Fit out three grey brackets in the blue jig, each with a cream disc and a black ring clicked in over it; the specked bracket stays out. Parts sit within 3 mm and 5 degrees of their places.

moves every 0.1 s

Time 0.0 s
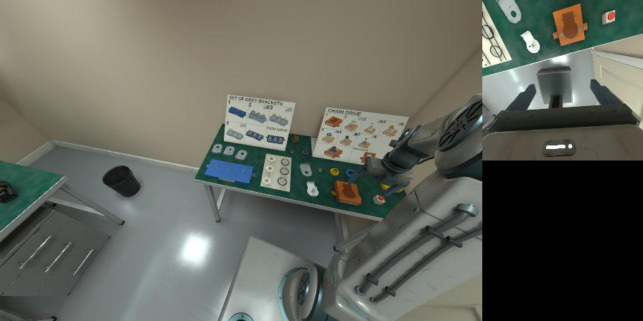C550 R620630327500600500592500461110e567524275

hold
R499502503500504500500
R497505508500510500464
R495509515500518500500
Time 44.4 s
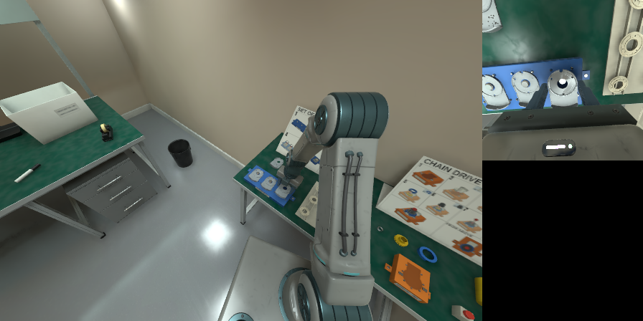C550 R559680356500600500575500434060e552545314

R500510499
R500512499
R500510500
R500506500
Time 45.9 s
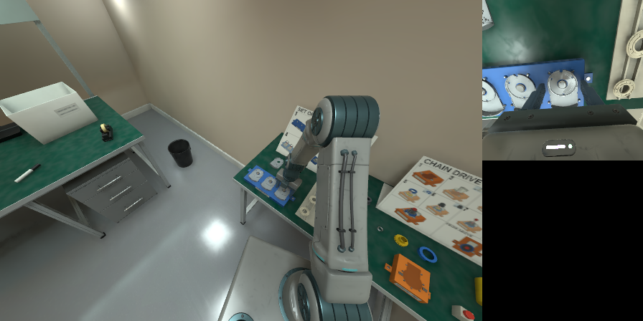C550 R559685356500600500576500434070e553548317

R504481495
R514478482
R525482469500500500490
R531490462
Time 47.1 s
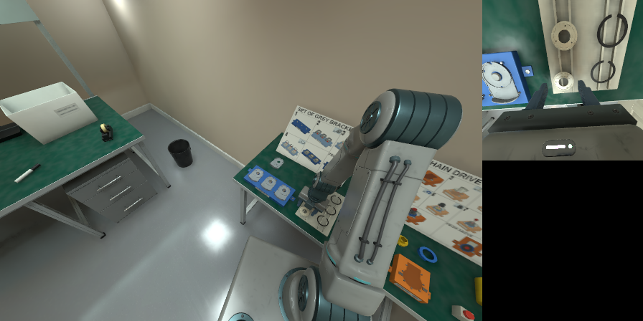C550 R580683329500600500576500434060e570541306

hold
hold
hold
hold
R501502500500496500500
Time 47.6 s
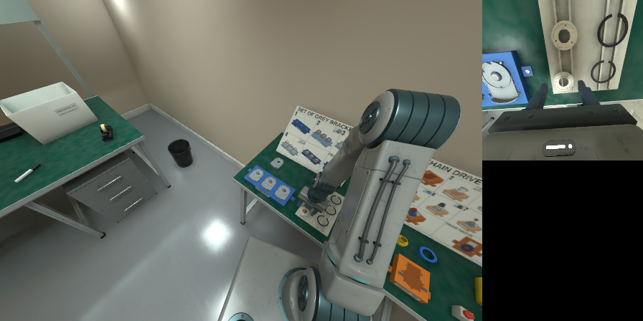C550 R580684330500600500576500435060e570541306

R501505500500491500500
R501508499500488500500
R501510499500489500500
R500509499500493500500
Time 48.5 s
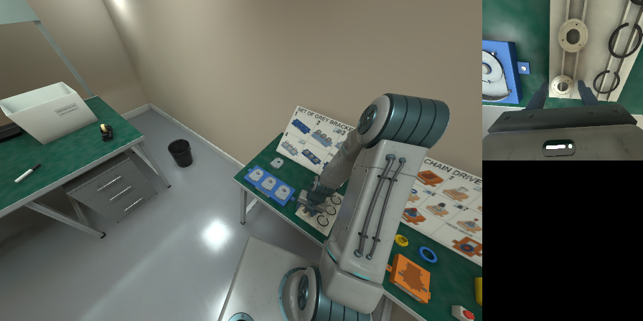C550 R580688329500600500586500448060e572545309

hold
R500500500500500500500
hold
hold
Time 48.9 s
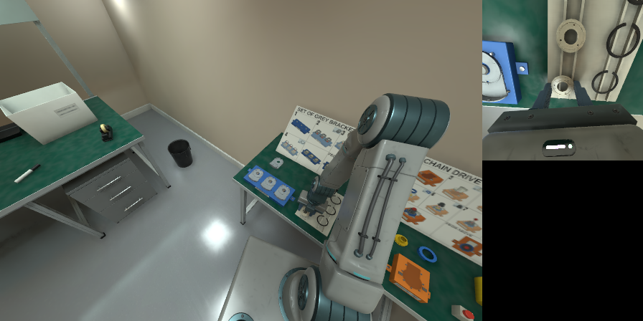C550 R581688329500600500585499448044e572545309

R498499501500500501493
R497499501500500501504
hold
R498500502501499500500
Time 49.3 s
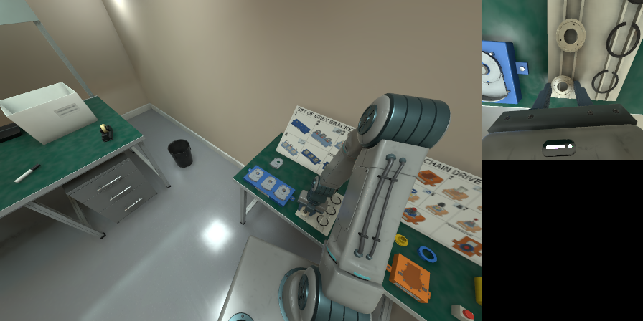C550 R580688329500600499585500448044e572545309

hold
hold
R497490502
R495480504500500501500
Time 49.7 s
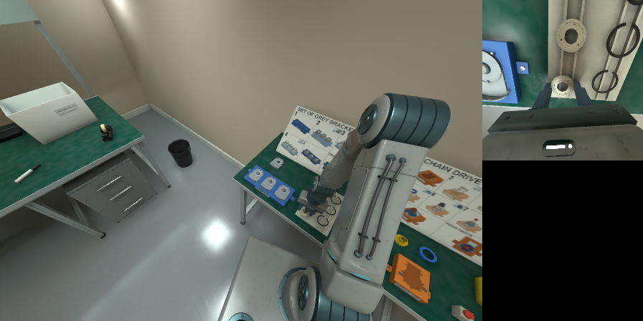C550 R580687329500600500586500449044e572543308

R488474512500503500500
R478474523500506500500
R470482532500507500500
R466491535499508500500
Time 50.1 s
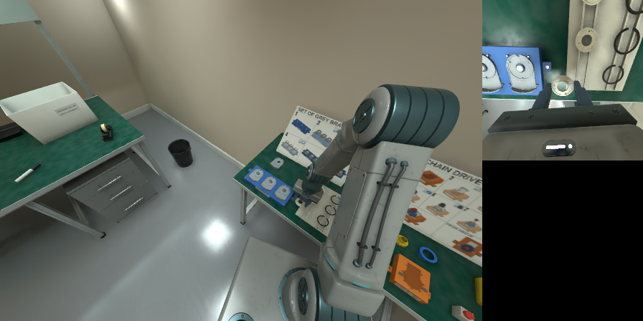C550 R572677338500600500582500443044e563538304

R465498537499508500500
R464500538500508500500
R464500537501509500500
R464500537501509500500
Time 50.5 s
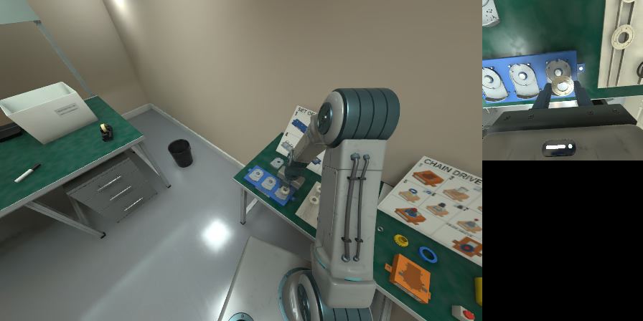C550 R557676354500600500574500433044e550542310

R463500537500508500500
R464501538500508500500
R464501537501508500500
R465501537501508500500
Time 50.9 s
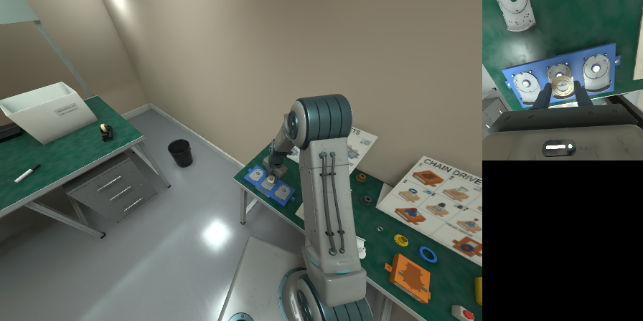C550 R541676370500600500565500424044e538549316

R467503535500508500500
R470506532500507501500
R479508522500505501500
R488508512501503500500
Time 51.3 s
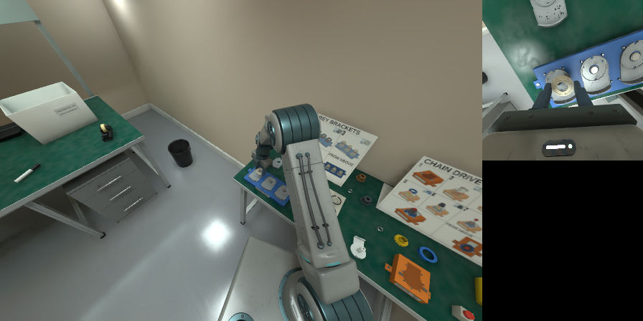C550 R529678383500600499557499418044e531557322

R496507505
R499504501
R500502500
hold
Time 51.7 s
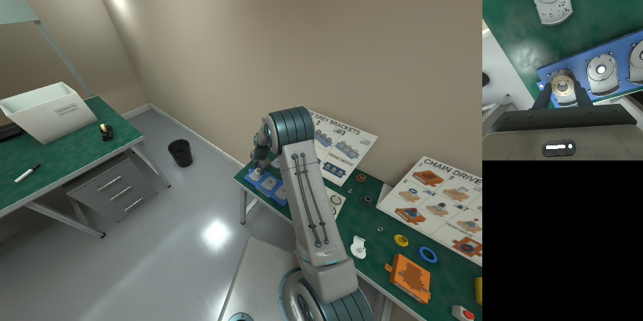C550 R527681385500600500556500417044e529559323

hold
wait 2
R500504499
R500508499499501500500
R500508500
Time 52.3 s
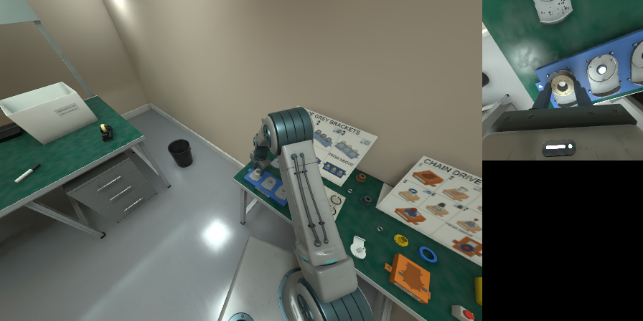C550 R527682385500600500556500417044e529560324

R500505501
R500502500
hold
hold
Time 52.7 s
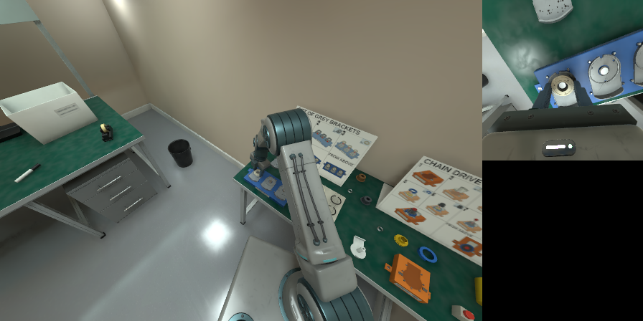C550 R527684385500600500555500417044e529561324

R500500500500500500510
R500500500500500500509
hold
hold
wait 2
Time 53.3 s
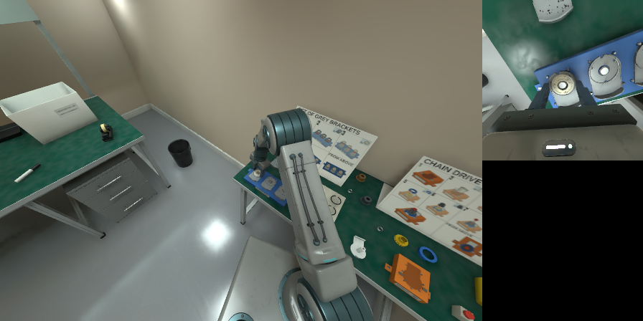C550 R527684385500600500555500417053e529562324

R502491499
R507482496500499500500
R522481488501497500500
R536486479500496500507
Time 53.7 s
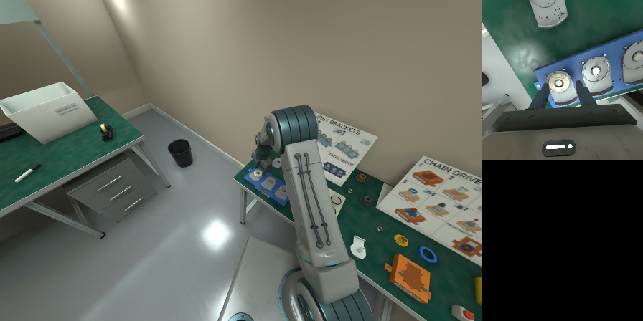C550 R531678382500600500557500418053e532556321

R544492474500496500500
R546497474500495500500
R546499473500495500500
R546499474500495500500
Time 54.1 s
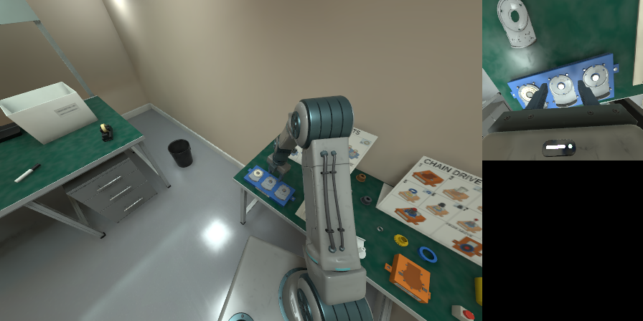C550 R550676371500600500563500422060e544549317

R546500473500495500500
R546500473499495500500
R546500474499495500500
R545500474500495500500
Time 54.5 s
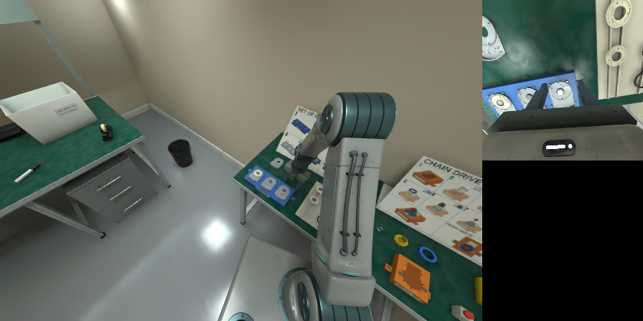C550 R570676360500600500568500427060e557545313

R546500474500495500500
R545501473500495500500
R543506475500496500500
R538511478500496499500
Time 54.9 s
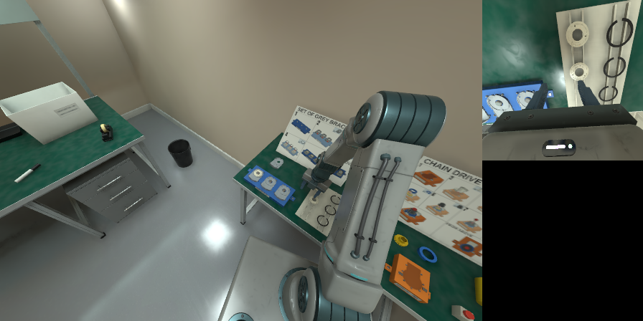C550 R589677348499600500573501432060e571543308

R525514486
R511514493500499500500
R503510498
R501506499
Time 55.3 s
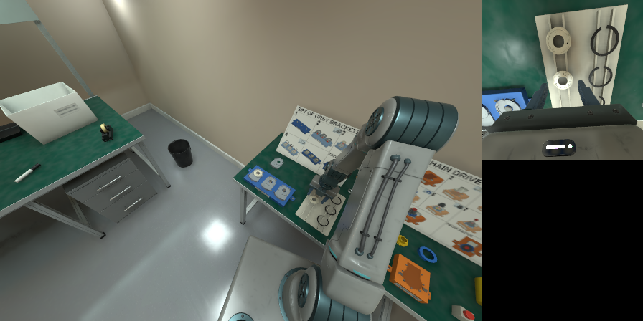C550 R596683344500600500575500434060e577546309

hold
hold
hold
hold
hold
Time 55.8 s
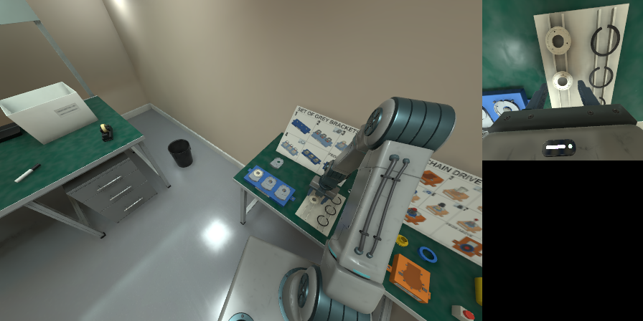C550 R596683344500600500575500434060e577546309

R501503501500496500500
R501506501500493500500
R501509501500493500500
R501510500500495500500
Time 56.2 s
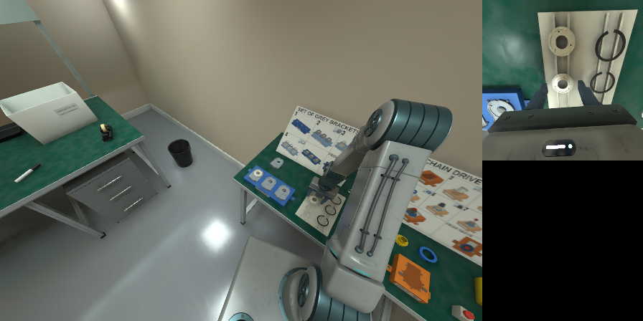C550 R596686344500600500580500441060e578548311

R500508500
R500505500500499500500
hold
hold
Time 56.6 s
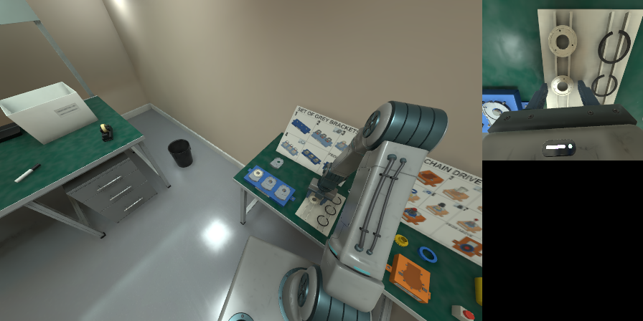C550 R596688344500600500581500442060e580550312

R500500500500500500478
hold
hold
hold
hold
R500500500500500500493
R500500500500500500504
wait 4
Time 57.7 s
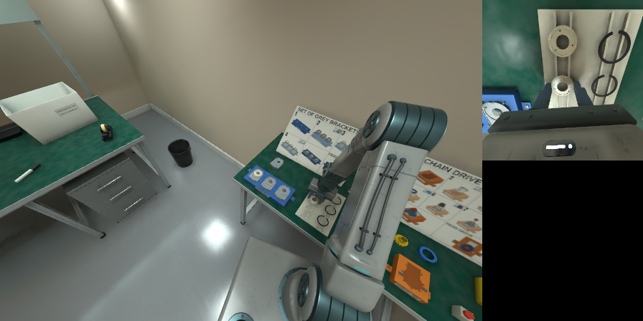C550 R596688345500600500581500442044e579550312

R499489500
R496478502500502500500
R484473508500508500500
R471475515500514500500
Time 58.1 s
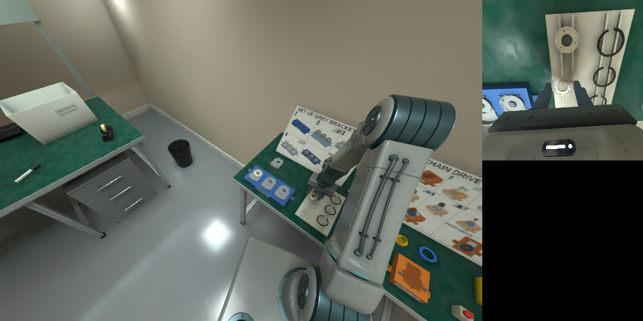C550 R593681346500600500578500438044e575545309

R463484518499517500500
R460492519499519500500
R460498520500519500500
R460500519500519500500
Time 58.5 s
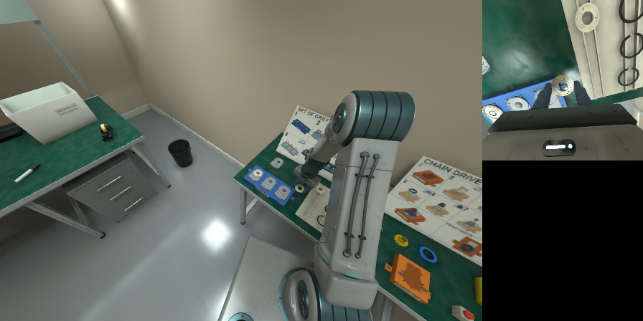C550 R575676355500600500556500417044e560543311

R460500519500519500500
R460500519500518500500
R461501519500518500500
R461501519500519500500
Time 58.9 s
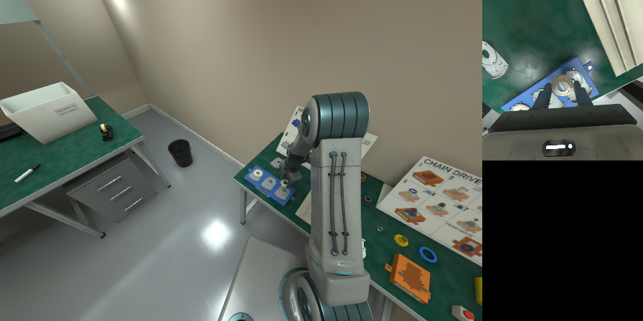C550 R558676364500600500531500405044e546546314

R461503519500518500500
R464505518501517500500
R474508513501513500500
R484508508500508500500
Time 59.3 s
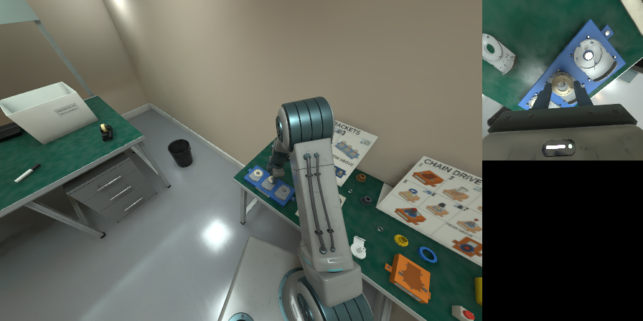C550 R545679370500600500509500400044e534550317

R493507503
R498505501
hold
hold
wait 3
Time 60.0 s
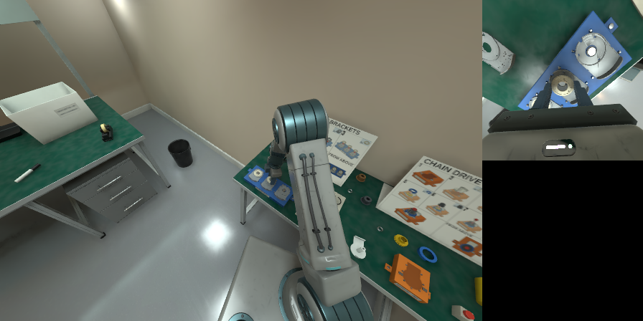C550 R543681371500600500508500400044e533552318

R500504500
R500508500
R500508500
R500505500
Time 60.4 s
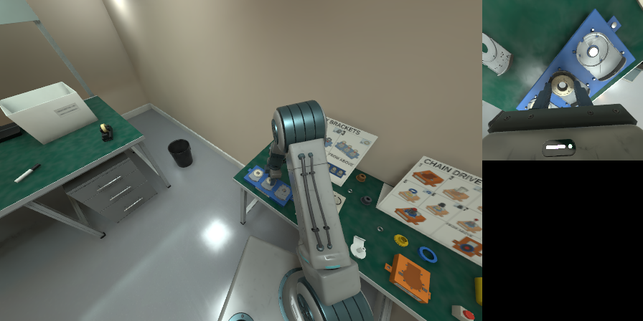C550 R543683371500600500508500400044e533554320

hold
R501501500
hold
R500500500
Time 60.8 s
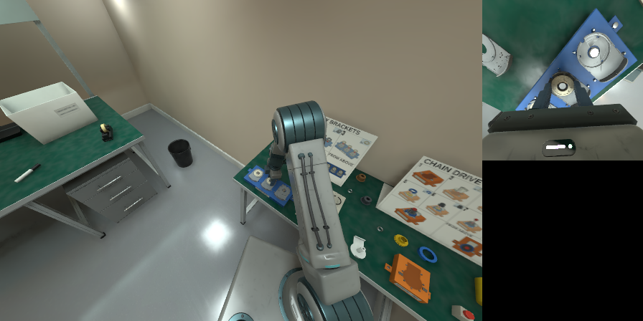C550 R544684371500600500508500400044e533554320

R499500500500501500510
R500500500500501500509
R500500500500500500500
hold
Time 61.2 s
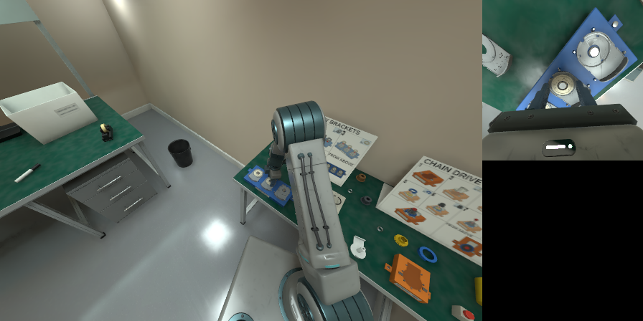C550 R543684371500600500507500400053e533554320

hold
hold
R503491499500499500500
R508482499500498500500
R524481496500492500500
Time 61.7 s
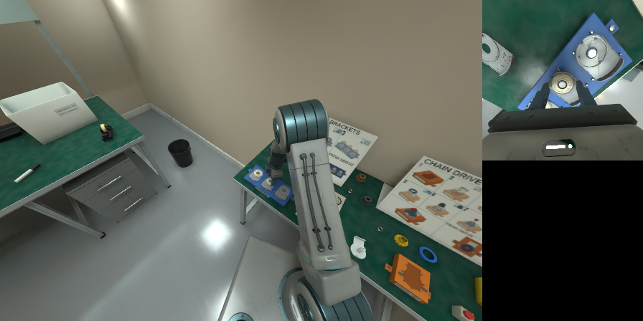C550 R545680371500600500509500400053e534552318

R540486494500487500507
R549492492500484501500
R551497491500483501500
R552499492500482500500
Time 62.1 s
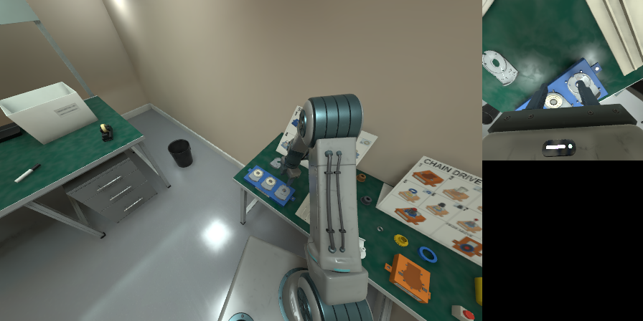C550 R561676368500600500527500404060e548548317

R552500492500482500500
R551500492500483500500
R552500491500483500500
R551501491500483500500
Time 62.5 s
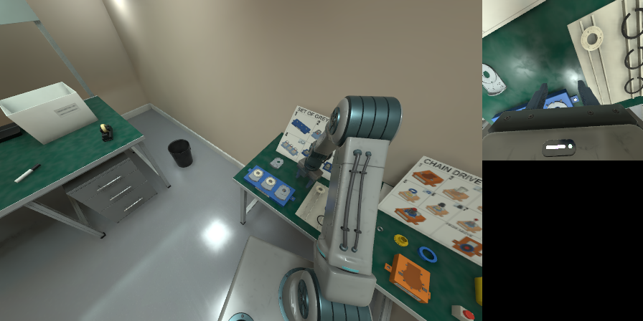C550 R586676364500600500554500416060e564548315

R551502492500483500500
R548506492500484500500
R542511493501486500500
R528514495501491500500
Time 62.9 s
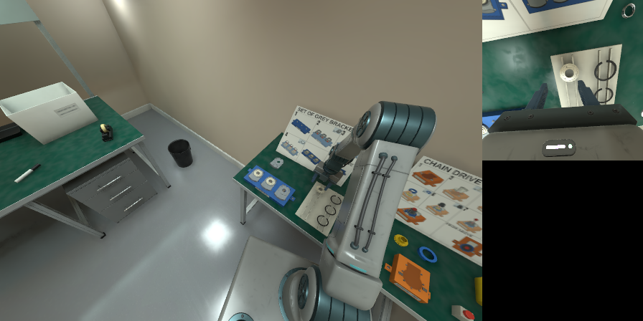C550 R604678360500600500571500429060e579551314

R513513498500496499500
R503510499500498499500
R500506501
R501502500
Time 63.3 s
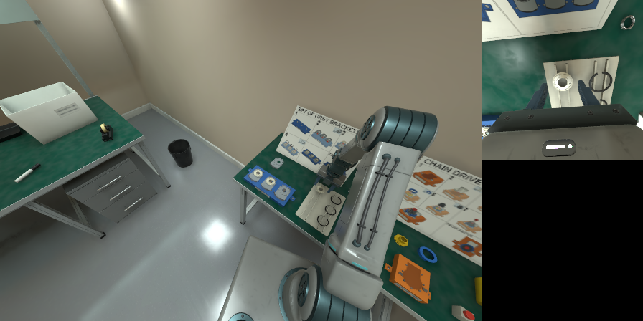C550 R610683360500600500576500434060e582554315

hold
hold
hold
hold
R499507499
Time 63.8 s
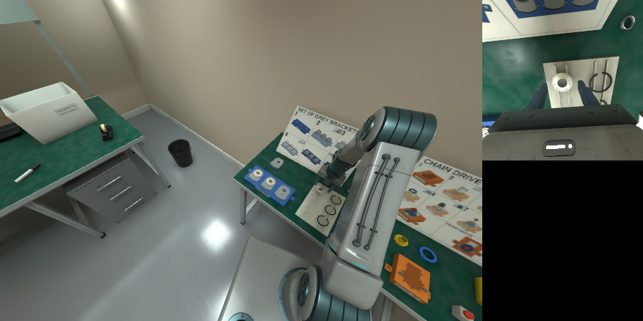C550 R610684360500600500575500434060e582554315

R499513499
R499512500
R500506500
hold
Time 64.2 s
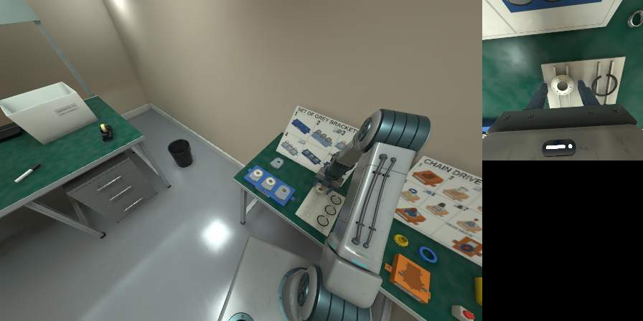C550 R610688359500600500575500434060e583557317

R500501500
R500501500500500500478
hold
hold
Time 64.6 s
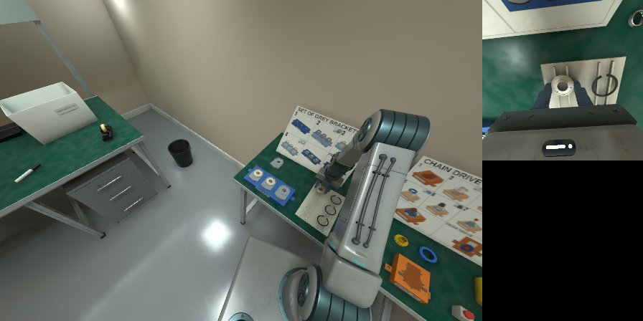C550 R610688359500600500575500434044e583557317

hold
hold
R500499500500500500493
R500499500500500500504
R500500500
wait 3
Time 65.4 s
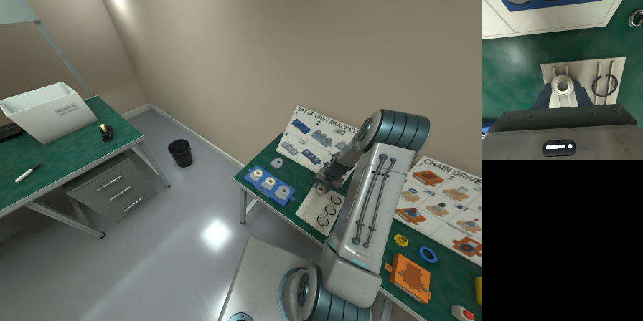C550 R610688359500600500575500434044e583557317

R499489500500501500500
R495479500500504500500
R481473499500514500500
R467475498499524500500
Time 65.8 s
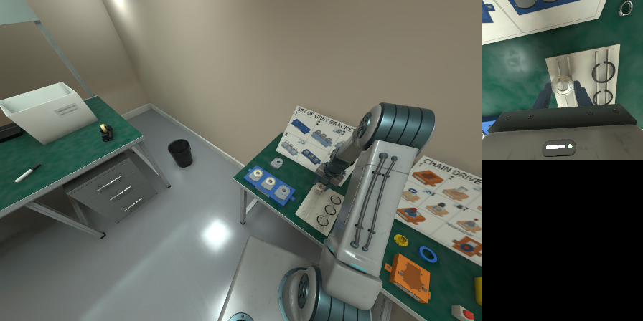C550 R604679359500600501565500424044e578552314

R458483498499531500500
R456493497499533500500
R456498497500533500500
R455500497500533500500
